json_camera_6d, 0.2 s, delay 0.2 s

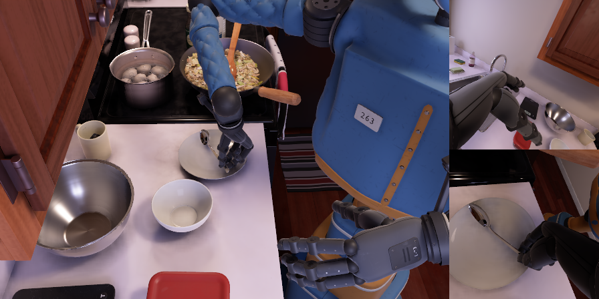R 1 35 1191, -37 82 43, 74 -1 67, 0, tips 17 40 123, 24 53 124, 6 53 124, -14 43 56. L 126 110 599, -64 -8 76, 71 -43 56, 96, tips 17 13 122, 29 -106 124, 6 -107 125, -18 -107 121. Camera 909, 0 -70 -71
{"right": {"position": [0.001, 0.035, 1.191], "rotation": [-0.556, -0.566, 0.609, 0.744, -0.013, 0.668], "gripper": 0.000, "thumb": [0.017, 0.040, 0.123], "index": [0.024, 0.053, 0.124], "middle": [0.006, 0.053, 0.124], "ring": [-0.014, 0.043, 0.056]}, "left": {"position": [0.126, 0.110, 0.599], "rotation": [-0.288, -0.897, -0.335, 0.709, -0.435, 0.555], "gripper": 0.096, "thumb": [0.017, 0.013, 0.122], "index": [0.029, -0.106, 0.124], "middle": [0.006, -0.107, 0.125], "ring": [-0.018, -0.107, 0.121]}}

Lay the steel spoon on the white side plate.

{"right": {"position": [0.000, 0.037, 1.192], "rotation": [-0.558, -0.565, 0.608, 0.742, -0.012, 0.670], "gripper": 0.000, "thumb": [0.021, 0.062, 0.114], "index": [0.022, 0.036, 0.115], "middle": [0.006, 0.046, 0.121], "ring": [-0.013, 0.042, 0.056]}, "left": {"position": [0.126, 0.110, 0.599], "rotation": [-0.287, -0.897, -0.335, 0.709, -0.434, 0.555], "gripper": 0.096, "thumb": [0.017, 0.013, 0.122], "index": [0.029, -0.106, 0.124], "middle": [0.006, -0.107, 0.125], "ring": [-0.018, -0.107, 0.121]}}
